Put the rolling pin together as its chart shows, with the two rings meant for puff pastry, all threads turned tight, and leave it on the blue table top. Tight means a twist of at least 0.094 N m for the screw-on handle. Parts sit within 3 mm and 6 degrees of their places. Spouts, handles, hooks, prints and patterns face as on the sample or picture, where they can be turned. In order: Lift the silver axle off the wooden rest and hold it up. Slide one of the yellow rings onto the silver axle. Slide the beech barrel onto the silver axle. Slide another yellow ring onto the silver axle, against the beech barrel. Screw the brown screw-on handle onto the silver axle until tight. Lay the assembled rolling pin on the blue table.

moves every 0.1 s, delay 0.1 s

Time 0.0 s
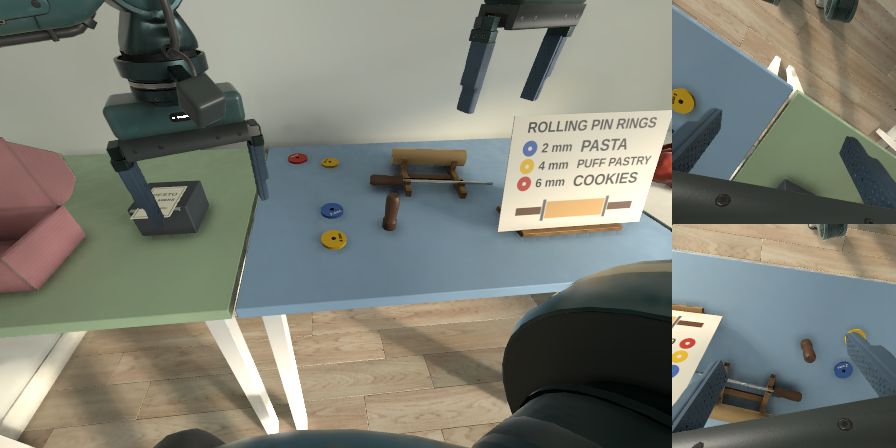C539 R549529345499600500410500456110e599500295 L458552318499600500410499456110e404507267 E474540

hold
R500498500 L500498500
R500493500e500494500 L500494500e500494500
R500487500e500487500 L500487500e500486500
R500481500e500481500 L500481500e500481500
R500477500e499478500 L500476500e501479500
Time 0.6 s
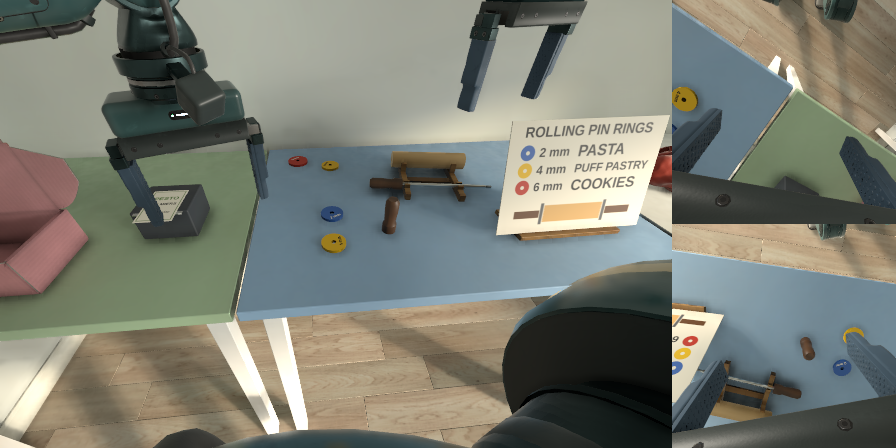C539 R549528345499600500410500456110e598501295 L458551318499600500410499456110e404508267 E474540

R500475500e499477499 L500475500e501478500
R500477500e499478500 L500477500e500478500
R500478500e500478500 L500478500e500478500
R500479500e500478500 L500479500e500478500
R500479500e500479500 L500479500e500479500
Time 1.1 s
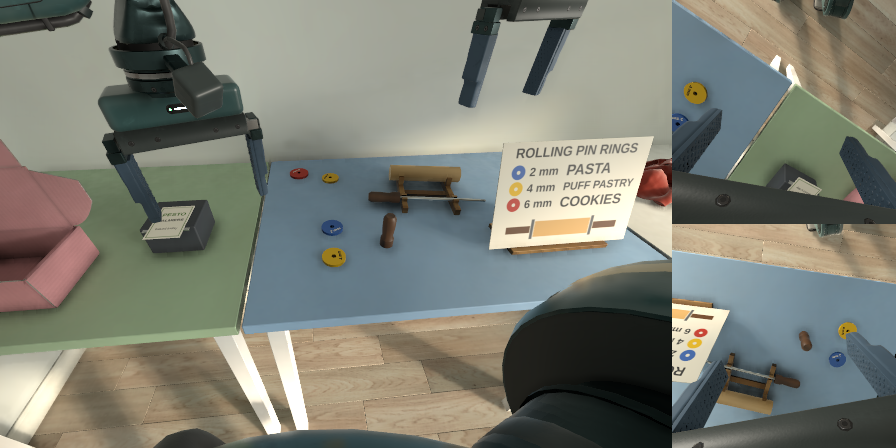C539 R549527345499600500410500456110e598500295 L458550318499600500410499456110e405508267 E474540

R500479500e500479500 L500479500e500479500
R500479500e500479500 L500479500e500479500
R500480500e500479500 L500480500e500479500
R500479500e500479500 L500480500e500479500
R500479500e500479500 L500479500e500479500
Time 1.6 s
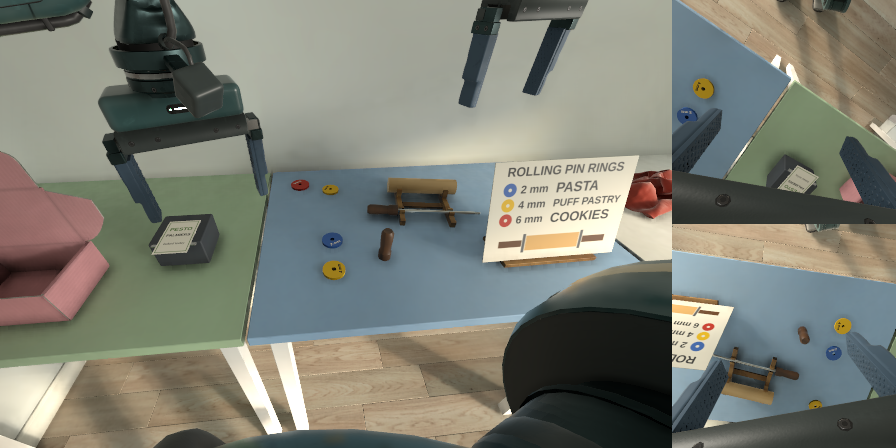C539 R549527345499600500410500456110e598500295 L458550318499600500410499456110e405508267 E474540

R500480500e500480500 L500479500e500479500
R500481500e500480500 L500480500e500480500
R500482500e501481500 L500482500e499481500
R500486500e502483501 L500487500e498483501
R500493500 L500493500e499490501
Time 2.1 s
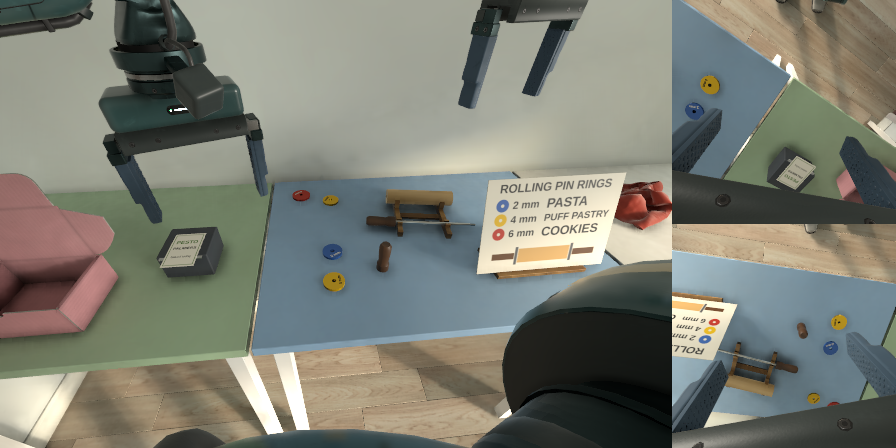C539 R549528345499600500410500456110e598500295 L458551318499600500410499456110e405508267 E474540

hold
hold
hold
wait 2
B501499499
B503495497
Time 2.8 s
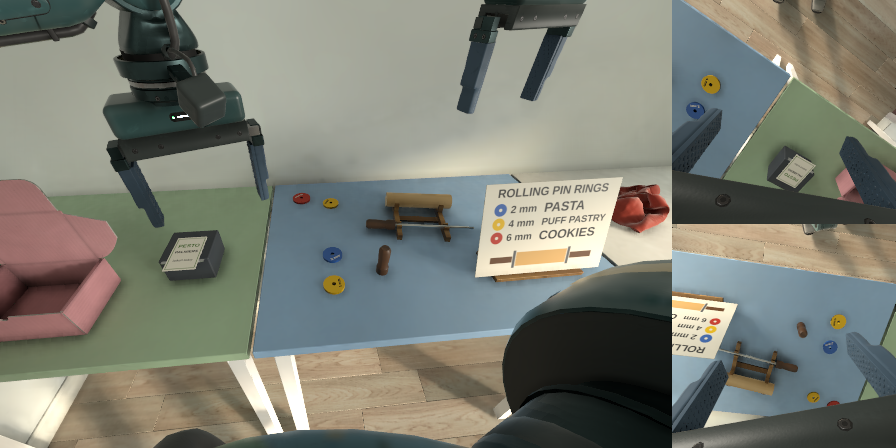C539 R549529345499600500410500456110e599500295 L458552318499600500410499456110e404508267 E474540

B507491495
B510486492
B513481489
B516476486
B519473484
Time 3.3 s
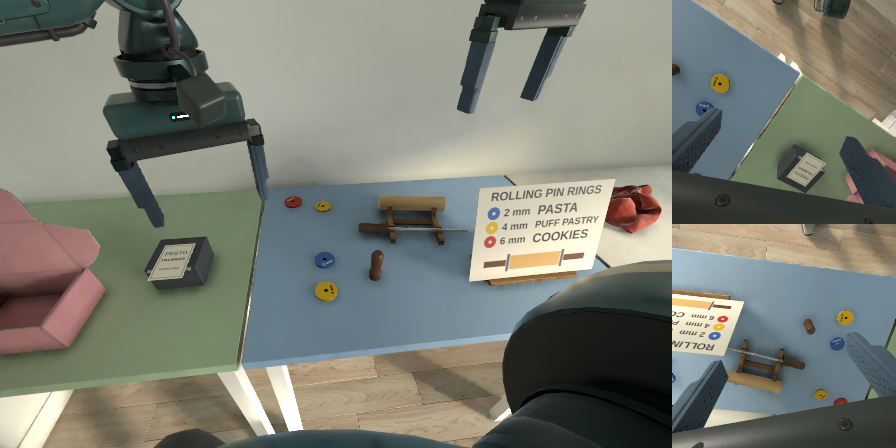C539 R549529345500600500410500456110e599500295 L458552318499600500410499456110e404508267 E474540

B521470482
B522467480
B524465479
B525463478
B526462477
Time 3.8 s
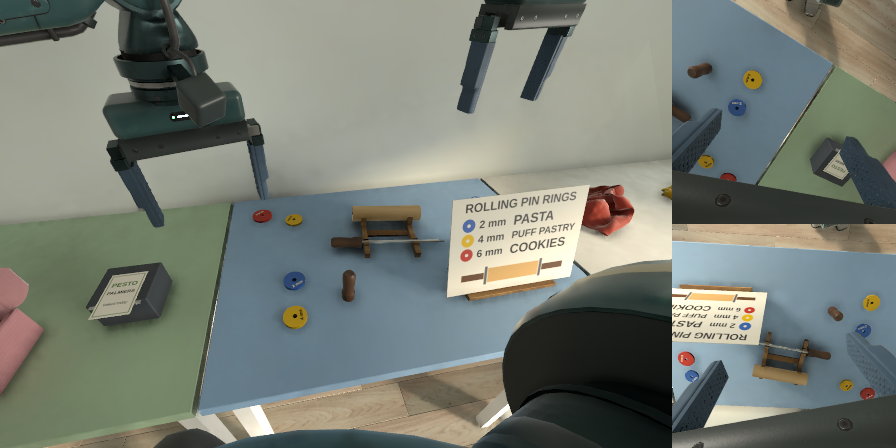C539 R549529345499600500410500456110e599500295 L458552318499600500410499456110e404508267 E474540

B526462477
B526462477
B526462478
B525463479
B524466480
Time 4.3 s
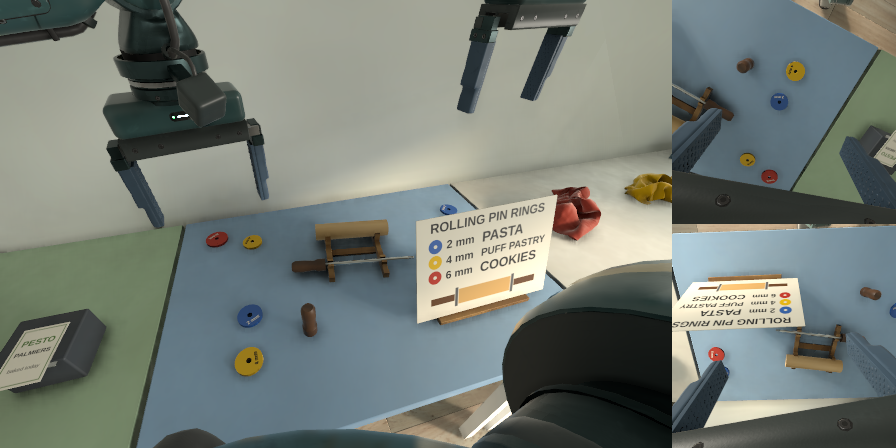C539 R549529345499600500410500456110e599500295 L458552318499600500410499456110e404508267 E474540

B522468481
B520471482
B517475485
B515479487
B512483490
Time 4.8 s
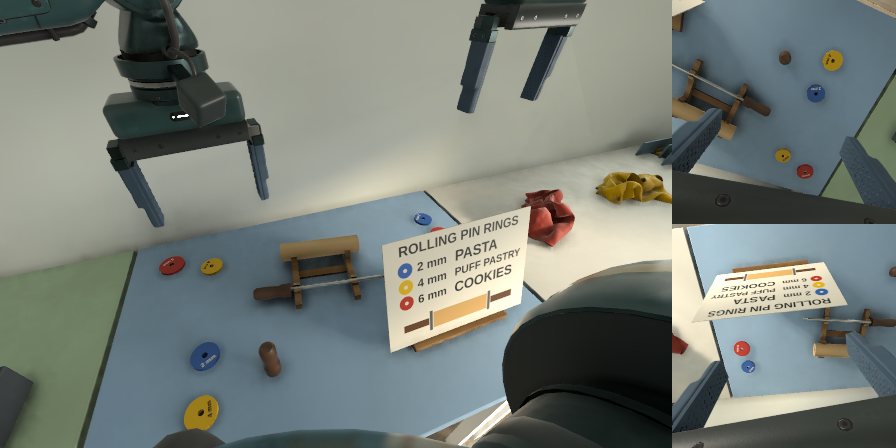C540 R549529345499600500410499456110e598500294 L458552318499600499410499456110e404508267 E474540

B509488492
B505492495
hold
hold
hold
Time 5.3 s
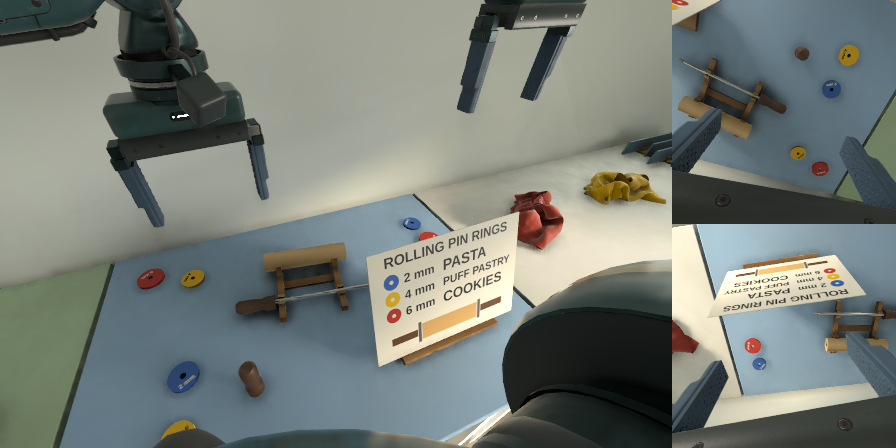C540 R549529345499600500410499456110e598500295 L458552318499600499410499456110e404507267 E474540

hold
hold
hold
hold
hold
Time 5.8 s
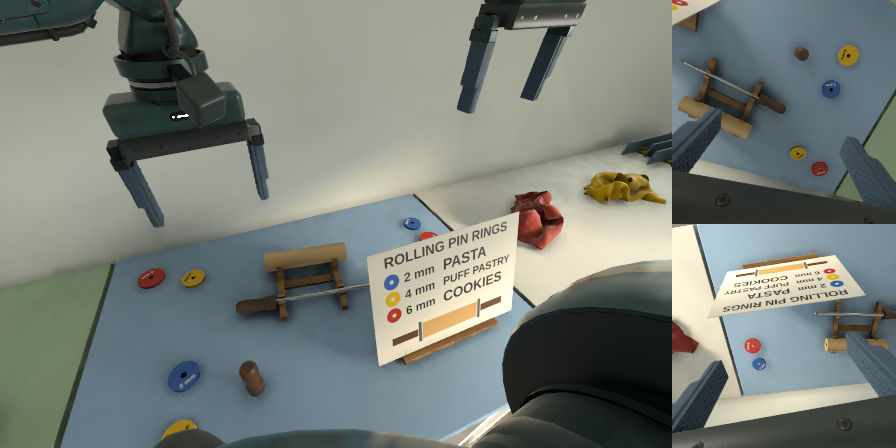C539 R549529345499600500410500456110e599500295 L458552318499600500410499456110e404508267 E474540

L500504502500498500460
L500509504500495500460
L500516507500491500460
L500522509500488500500
L500528512500484500500
L500532513500482500500
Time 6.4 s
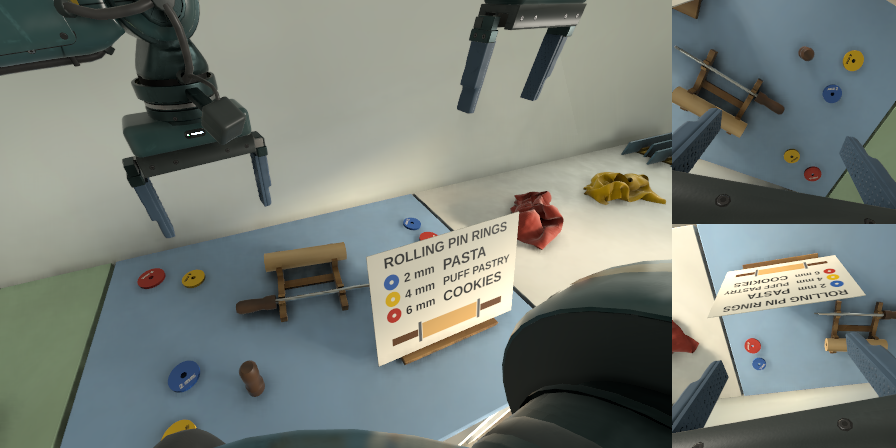C539 R549529345499600500410500456110e599500295 L458558320499600499416499445110e405510269 E474540

L500533514500482500463
L500532514501482500500
L500532514501482500500
L500533513500482499500
L500533514500482499500
